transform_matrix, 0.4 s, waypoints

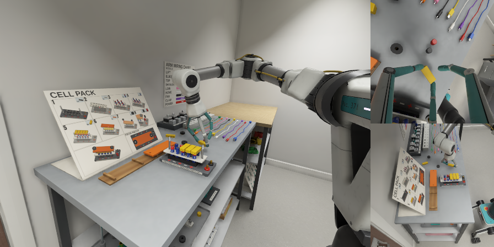R 446 -310 50, -22 -34 -92, -98 9 20, 49, tips 0 -34 199, 21 12 198, -29 19 199. Base. Camera 278 393 325, 35 -90 -27, -93 -37 5
matrix: -0.014 -0.976 -0.219 0.446 -0.937 0.089 -0.338 -0.310 0.350 0.201 -0.915 0.050; gripper: 0.049; thumb: 0.000 -0.034 0.199; index: 0.021 0.012 0.198; middle: -0.029 0.019 0.199
base: 0.000 0.000 0.000

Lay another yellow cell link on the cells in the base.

matrix: -0.524 -0.765 -0.374 0.473 -0.775 0.611 -0.163 -0.230 0.353 0.205 -0.913 0.100; gripper: 0.034; thumb: 0.000 -0.027 0.198; middle: -0.023 0.008 0.197
